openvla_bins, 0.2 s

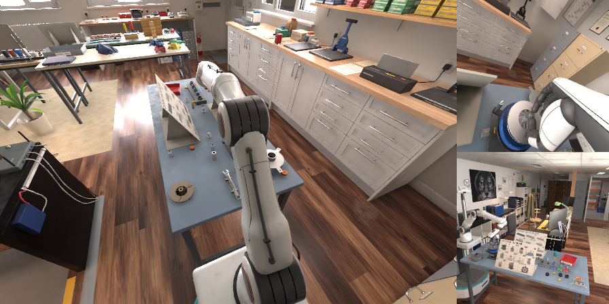R 54 -123 880, 1 71 70, 98 14 -15, 4, tips 24 48 154, 25 85 157, 9 61 104, -14 57 91, -30 56 83. Base. Head -22 45. Camera 689, 0 -71 -71

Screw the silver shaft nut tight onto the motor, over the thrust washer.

129 127 128 128 84 84 7 128 128 128 128 128 128 128 128 128 128 128 129 128 128 129 128 128 128 128 128
